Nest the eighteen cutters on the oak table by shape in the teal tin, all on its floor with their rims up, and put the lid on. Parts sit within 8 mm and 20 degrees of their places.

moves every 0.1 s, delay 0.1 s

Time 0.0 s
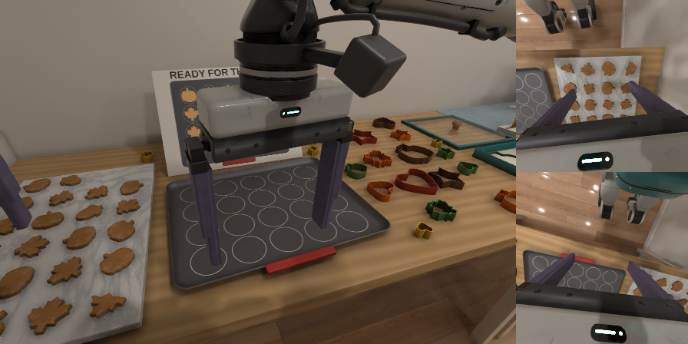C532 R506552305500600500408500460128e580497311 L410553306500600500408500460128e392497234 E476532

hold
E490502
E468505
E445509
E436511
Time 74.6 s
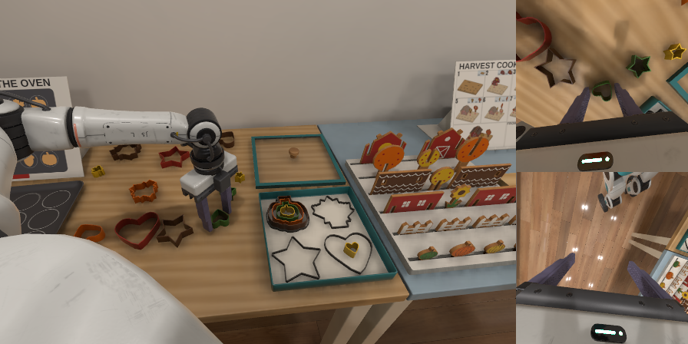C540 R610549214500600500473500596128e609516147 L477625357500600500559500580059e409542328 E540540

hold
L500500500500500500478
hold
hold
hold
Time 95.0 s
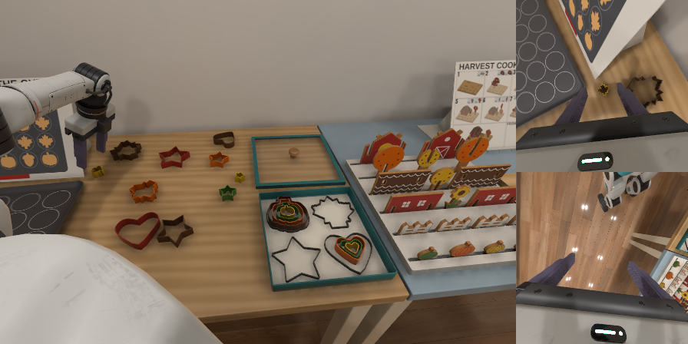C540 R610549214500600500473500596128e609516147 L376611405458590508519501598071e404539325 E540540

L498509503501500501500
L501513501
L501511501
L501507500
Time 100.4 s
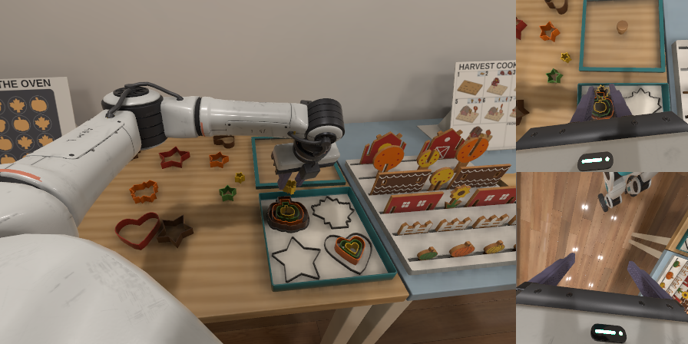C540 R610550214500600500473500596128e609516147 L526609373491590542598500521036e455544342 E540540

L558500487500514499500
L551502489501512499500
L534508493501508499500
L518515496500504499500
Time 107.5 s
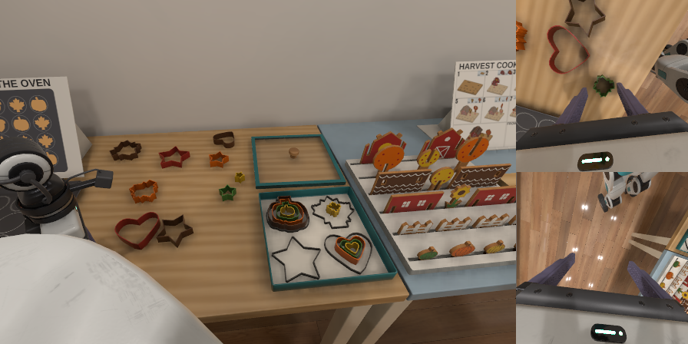C540 R610549214500600500473500596128e609516147 L420617321500600500561500421071e376521267 E540540

L501507497
L501511498
L500513499
L500512500e500504506
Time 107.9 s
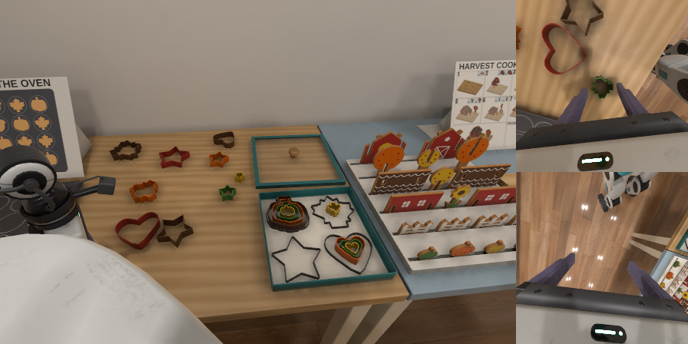C540 R610549214500600500473500596128e609516147 L421621320500600500561500421071e376521268 E540540

L500509500e500505504
L500506501e500504503
L500503500
L500501500
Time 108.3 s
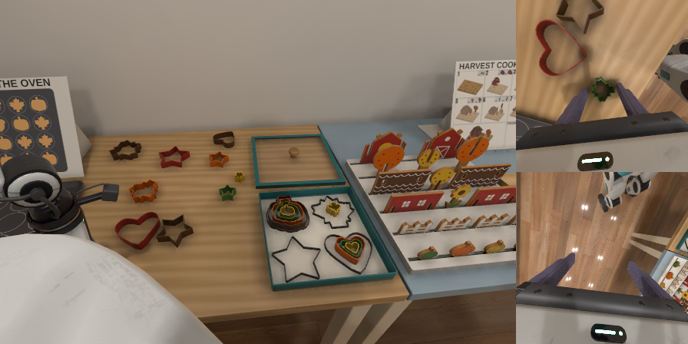C540 R610549214500600500473500596128e609516147 L421625320500600500561500421071e376523270 E540540

hold
hold
L500500500500500500478
hold
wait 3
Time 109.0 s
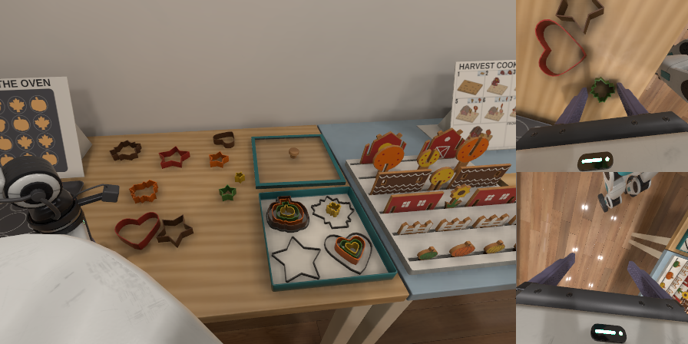C540 R610549214500600500473500596128e609516147 L421625320500600500561500421063e376523270 E540540

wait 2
L500500500500500500492
L500497500
L500493500
L501484500
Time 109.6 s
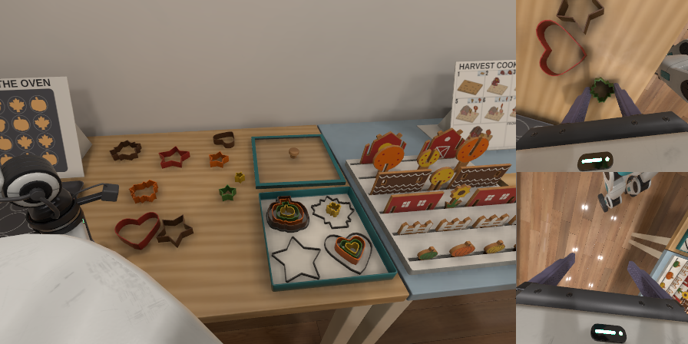C540 R610549214500600500473500596128e609516147 L421624320500600500561500421056e376523269 E540540

L502473500
L509470503499501501500e499498497
L522474508499503500500
L538482514500505500500
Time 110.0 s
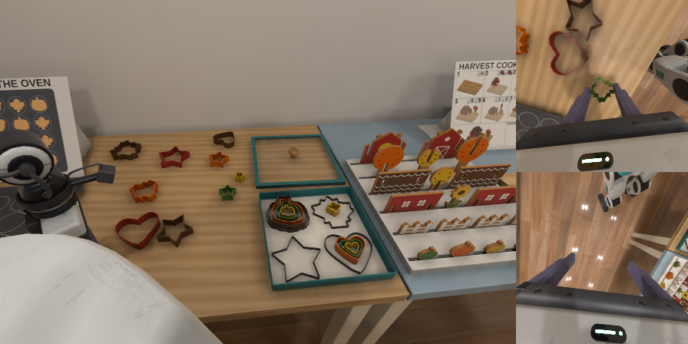C540 R610549214500600500473500596128e609516148 L424613321500600500560500420056e376521267 E540540

L552492518500506500500
L560499520500507500500
L562501522500507500500
L563500522500507499500
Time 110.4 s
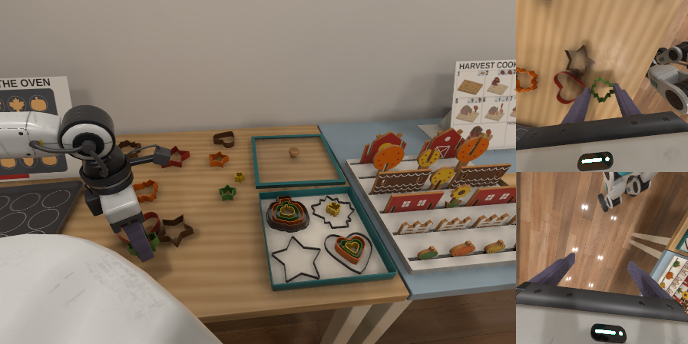C540 R610549214500600500473500596128e609516147 L447609329499600500552500415056e380525291 E540540

L563500521500508499500
L563500521500508500500
L563500521501508500500e553517552
L563500522501508499500
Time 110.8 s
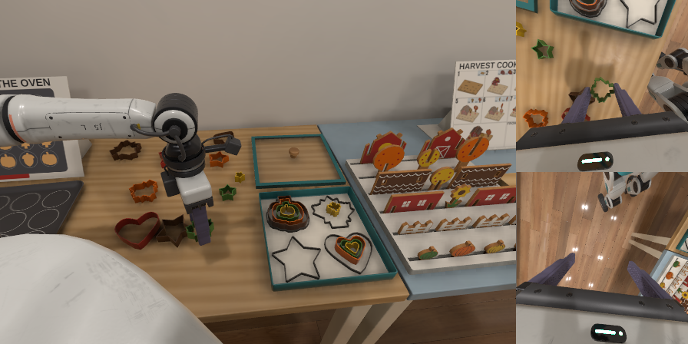C540 R610549214500600500473500596128e609516147 L475609338499600499542499409056e399535321 E540540

L563499522501508499500
L563500521501508499500
L563500522501508499500
L563500522501508499500
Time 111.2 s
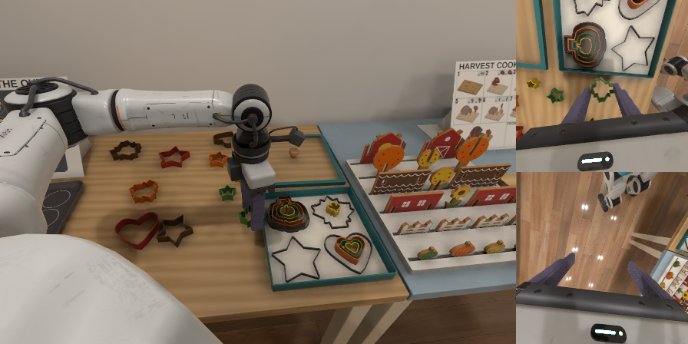C540 R610549214500600500473500596128e609516147 L502609348499600499531500405056e425541337 E540540

L563500522501508499500
L562500522501508499500e562499505
L562500522501507499500
L560500521501507499500
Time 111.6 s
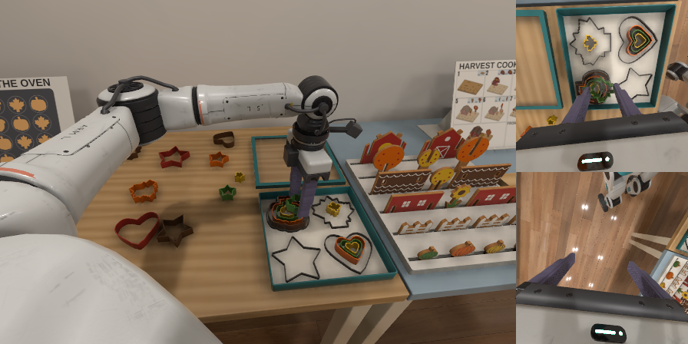C540 R610549214500600500473500596128e609516147 L530609357499600499520499402056e454542342 E540540

L555501520502507499500
L542505516502506499500
L524513510
L510516506
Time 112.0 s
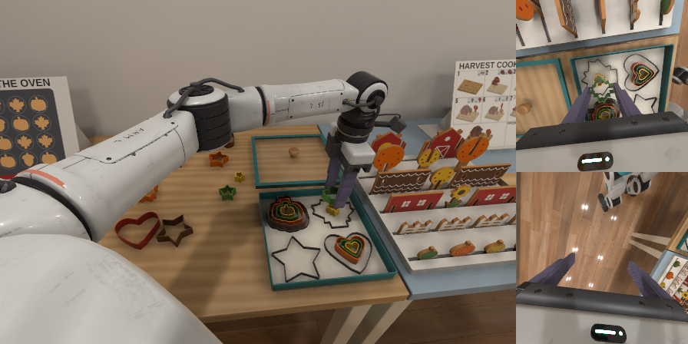C540 R610549214500600500473500596128e609516147 L551611364498600499511499401056e481542337 E540540

L502514504501501499500
L500508502
L500503501
hold
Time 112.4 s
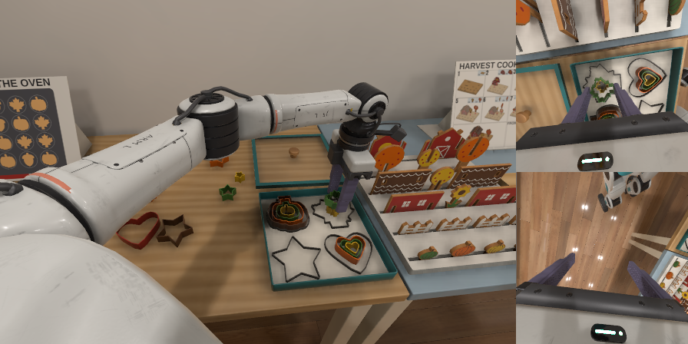C540 R610549214500600500473500596128e609516147 L553616365499600500510500401056e484544335 E540540

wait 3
L499501500
L499503500500500499500
L499506500
L500508499
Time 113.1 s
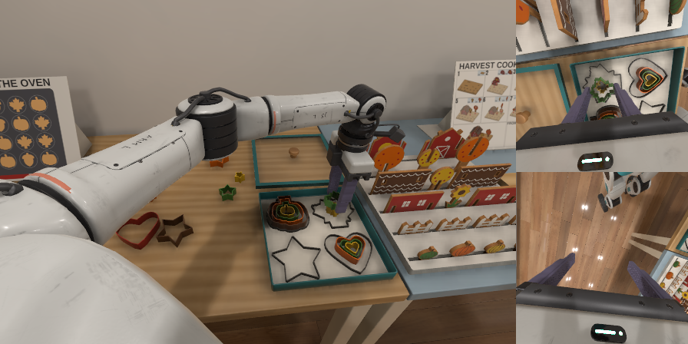C540 R610549214500600500473500596128e609516147 L553617365500600500510500400056e484544336 E540540

L500510500
L500511500
L500510500
L500509500
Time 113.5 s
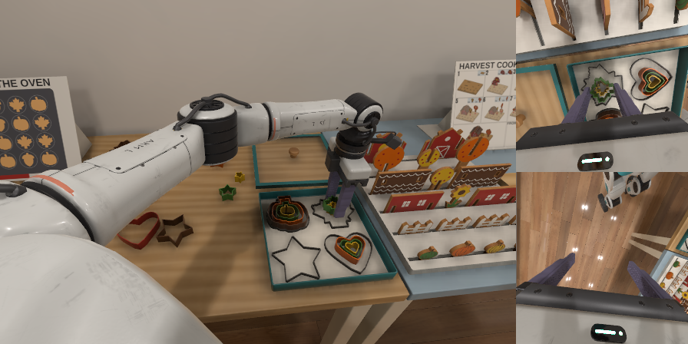C540 R610549214500600500473500596128e609516147 L553621365500600500510500401056e484546335 E540540

L500508500
L500505500
L500502500
hold
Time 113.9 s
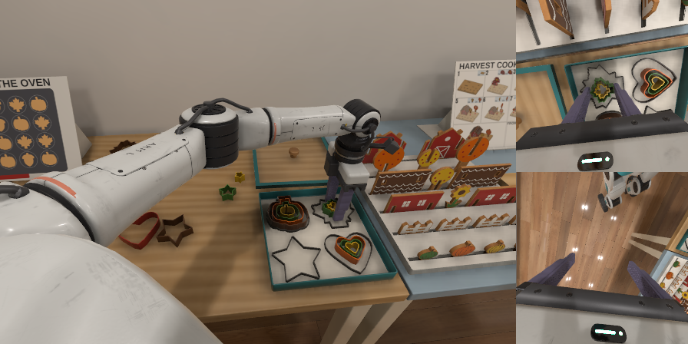C540 R610549214500600500473500596128e609516147 L553624365500600500510500400056e484548335 E540540

hold
L500501500500500500511
hold
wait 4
L501497500
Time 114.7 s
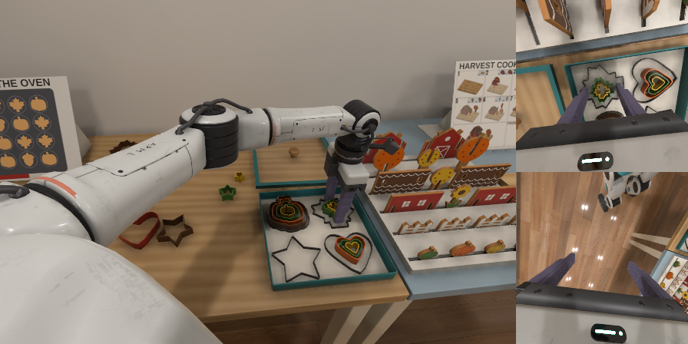C540 R610549214500600500473500596128e609516147 L553624365500600500510500400067e484548335 E540540

L501492500
L500482500
L497471500
L488466501500501500500
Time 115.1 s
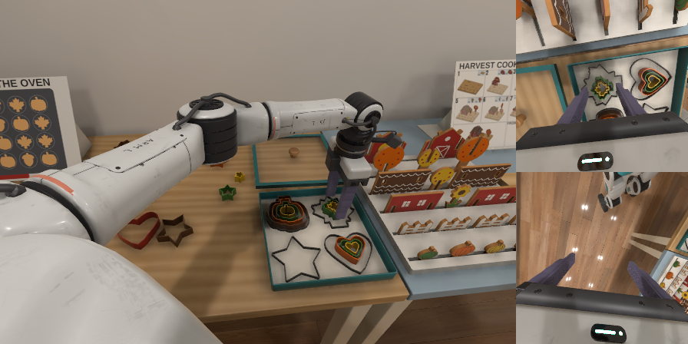C540 R610549214500600500473500596128e609516147 L553618365500600500510500400067e484546335 E540540

L473468502499502500500
L456478503499503500500
L442490504499504501500
L434497505499504501500
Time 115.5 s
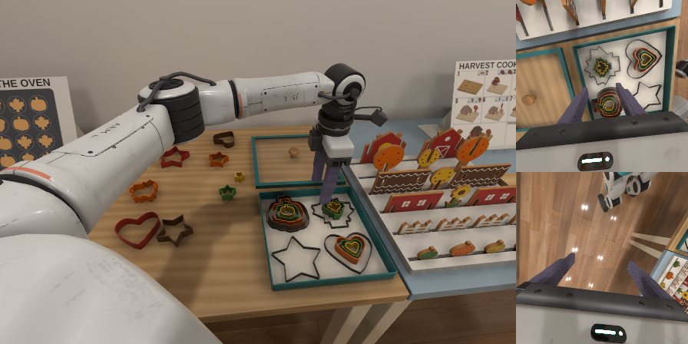C540 R610549214500600500473500596128e609516147 L538607366501600500506500400067e470541341 E540540

L431500504499504500500
L431501504499504500500
L431501504499505501500
L431501504499505501500
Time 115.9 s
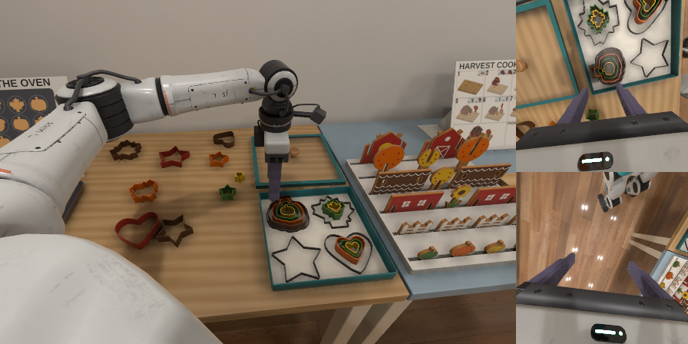C540 R610549214500600500473500596128e609516147 L508606368501600500500500400067e441540342 E540540

L431501505499504501500
L431501505499504501500
L432500504500505501500
L432500504500505501500
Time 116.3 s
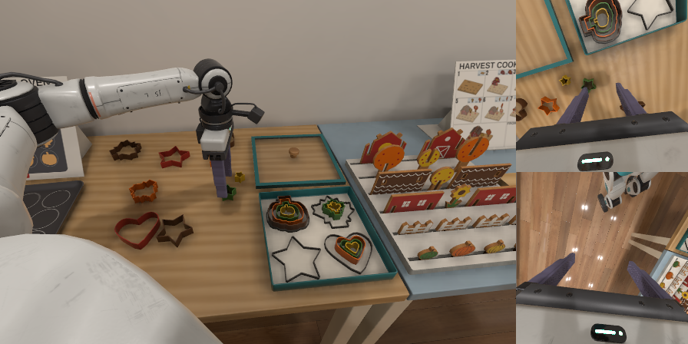C540 R610549214500600500473500596128e609516147 L478606370500600500493500400067e416538333 E540540

L432500505499504501500
L434500504499504501500
L440500504500504500500
L453500503500503500500
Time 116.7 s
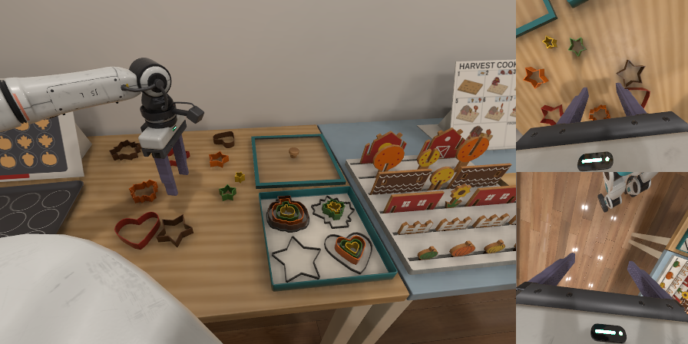C540 R610549214500600500473500596128e609516147 L448606372500600500486500401067e398534320 E540540

L472501502
L488501501
L496500501500500501500
hold
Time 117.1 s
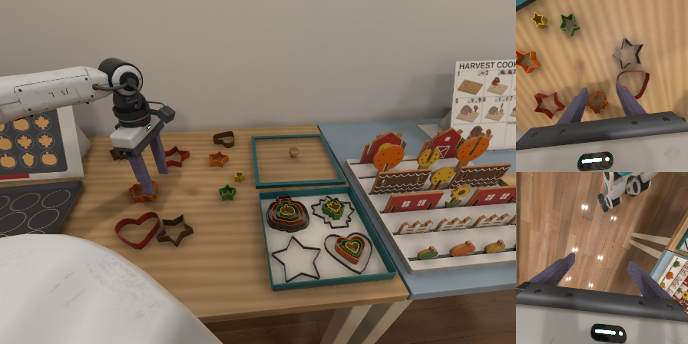C540 R610549214500600500473500596128e609516147 L437606373500600500484500401067e392532313 E540540

L500500500
hold
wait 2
B509500500
B525500500
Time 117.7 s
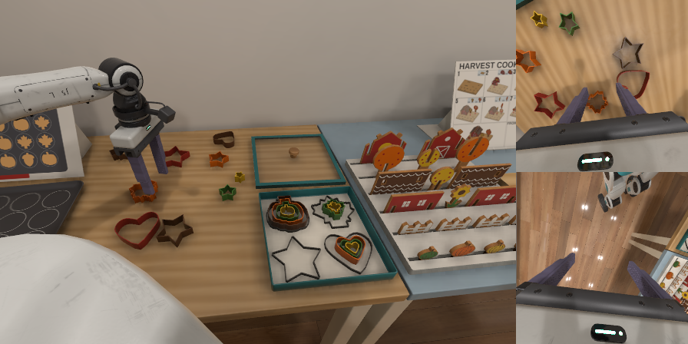C540 R610549214500600500473500596128e609516147 L437606373500600500484500401067e392532313 E540540

B540500499
B547500499
B547500499
B539500500
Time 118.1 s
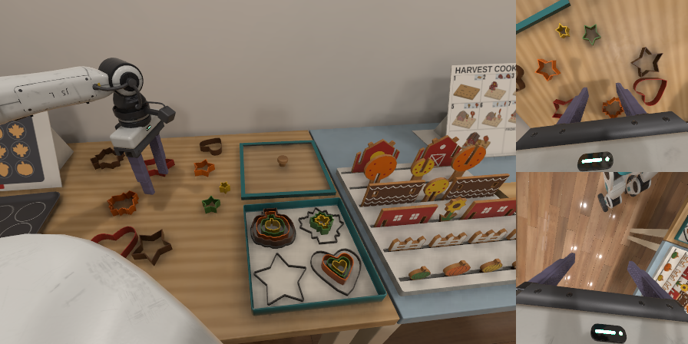C540 R610549214500600500473500596128e607516145 L437606373500600500484500401067e390532311 E540540

B525500500
hold
hold
L495499497500499500522 B500500500
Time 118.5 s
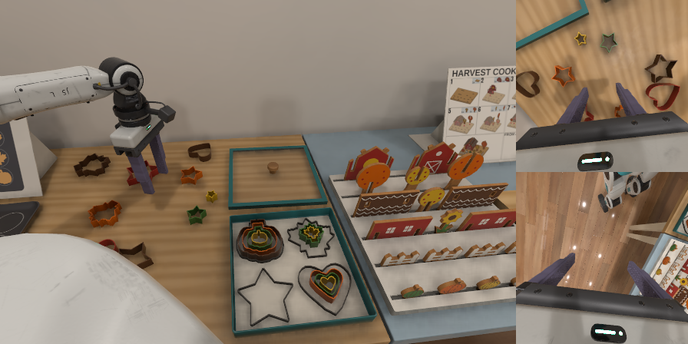C540 R610549214500600500473500596128e609516147 L437606373500600499484499401067e392532313 E540540

L491500497500498500500
L480501494500494500500
L465500489500491500500
L453499484500488499500
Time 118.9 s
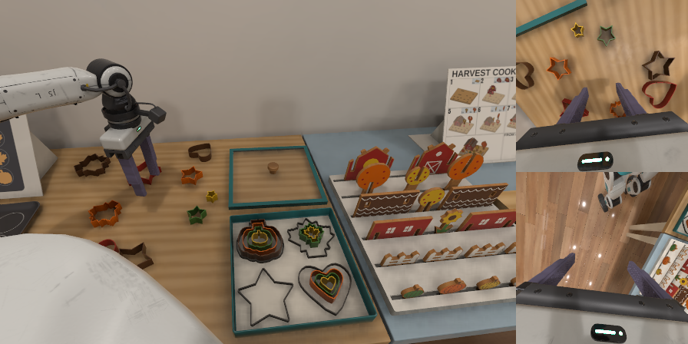C540 R610549214500600500473500596128e609516147 L430606370499600500490500400070e389531310 E540540

L450500484501487499500
L454500485500488500500
L460501487500490500500e490495476
L473504492500493500500e494499485
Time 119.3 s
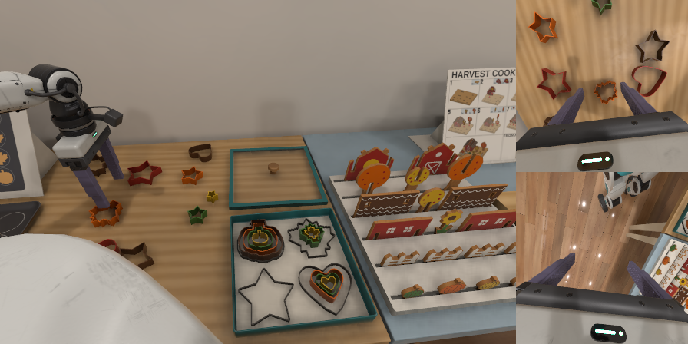C540 R610549214500600500473500596128e609516147 L410606364500600500509500400089e382526296 E540540

L487509496500496501500e498500495
L496517499e500502501
L499523500
L500519500500500500500
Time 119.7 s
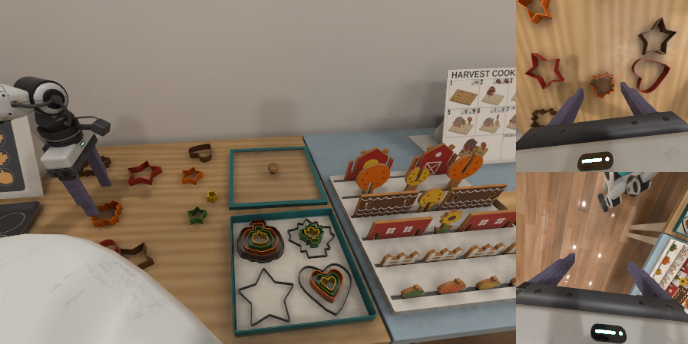C540 R610549214500600500473500596128e609516147 L404612362500600501514501401089e381526293 E540540

L500511500
L500504500
L500501500
hold
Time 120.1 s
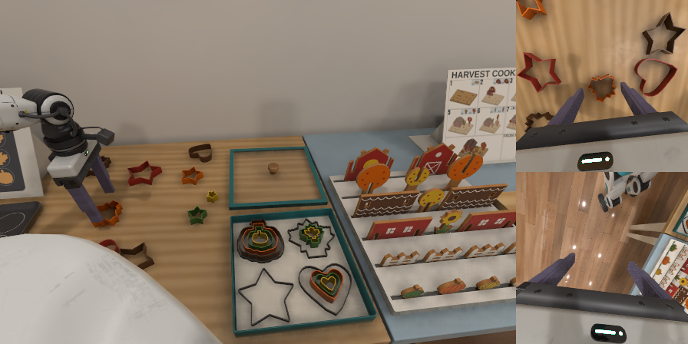C540 R610549214500600500473500596128e609516147 L404617362500600500514500401089e381527294 E540540

hold
L501505501
L502509502
L502513501499499500500
L501514500
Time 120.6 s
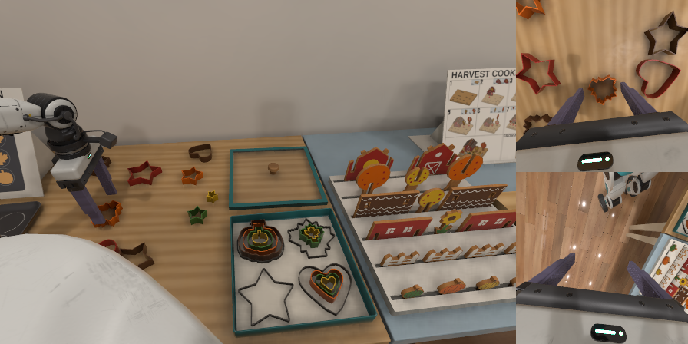C540 R610549214500600500473500596128e609516147 L405619363500600500514500401089e382527295 E540540

L500512500500500500500
L500509500
L500506500
L500504500
